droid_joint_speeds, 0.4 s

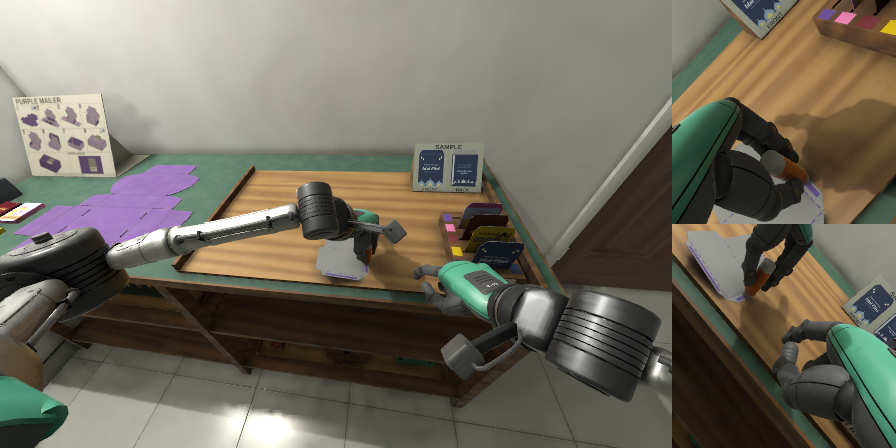R joints 58 55 -63 139 31 -67 49, 434 -51 814, 14 10 -99, 84 51 17, 0, tips 33 78 95, 28 109 121, 5 40 64, -10 37 59, -22 38 55. L joints 74 51 -70 121 41 -71 61, 525 95 809, 2 -8 -100, -98 17 -4, 12, tips 16 -32 124, 21 -59 127, 4 -58 126, -23 -133 110, -20 -37 55. Torso joints 159. Base. Head 18 29. Camera 189 28 1205, 69 27 -67, 30 -95 -7

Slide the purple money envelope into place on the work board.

[0.00, 0.00, 0.00, 0.00, 0.00, 0.00, 0.00, 1.00, 0.000, 0.000, 0.000, 0.000, 0.000, 0.000, 0.000, 0.000, 0.000, 0.000, 0.000, 0.000, 0.000, 0.000, 0.000, -0.01, 0.04, -0.01, 0.06, 0.03, 0.05, -0.10, 1.00, 0.000, 0.000, 0.000, 0.000, 0.000, 0.000, 0.000, 0.000, 0.000, 0.000, 0.000, 0.000, 0.000, 0.000, 0.000, 0.000, 0.000, 0.000, 0.000, 0.00, 0.00]
